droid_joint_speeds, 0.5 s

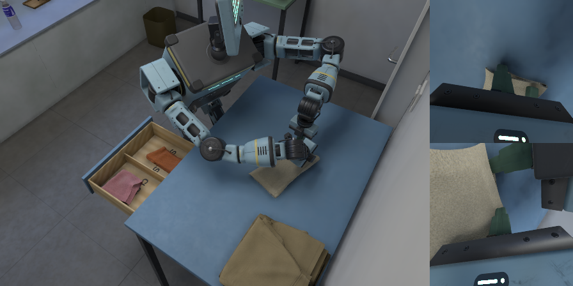R joints 101 -4 -60 57 -97 72 -138, 583 161 822, -8 67 -74, -10 73 67, 0. L joints 136 40 -109 109 95 -75 -10, 500 175 815, 2 -3 -100, 97 24 1, 0. Torso joints 307. Base. Camera 1080 -635 1962, -53 34 -77, 56 83 -3

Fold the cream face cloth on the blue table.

[0.02, -0.03, 0.01, -0.09, 0.02, 0.00, -0.05, 1.00, 0.00, 0.00, 0.00, 0.00, 0.00, 0.00, 0.00, 1.00, 0.000, 0.000, 0.000, 0.000]
